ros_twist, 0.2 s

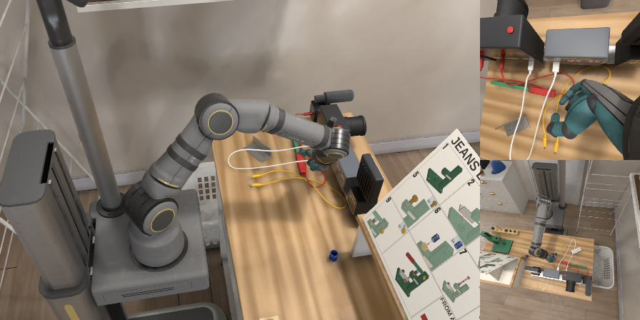R 495 198 106, -51 72 -48, 55 -15 -82, 12, tips 14 22 91, 14 56 91, 5 37 62. Base. Camera 155 -694 1030, 12 70 -70, 99 -17 0

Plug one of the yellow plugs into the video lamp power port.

twist: {linear: {x: -0.055, y: 0.005, z: -0.020}, angular: {x: -0.01, y: -0.41, z: 0.91}}
gripper: {position: 0.011}
thumb: {thumb_x: 0.000, thumb_y: 0.000, thumb_z: 0.000}
index: {index_x: 0.000, index_y: 0.000, index_z: 0.000}
middle: {middle_x: 0.000, middle_y: 0.000, middle_z: 0.000}
cmd_vel: {linear: {x: 0.000, y: 0.000}, angular: {z: 0.00}}
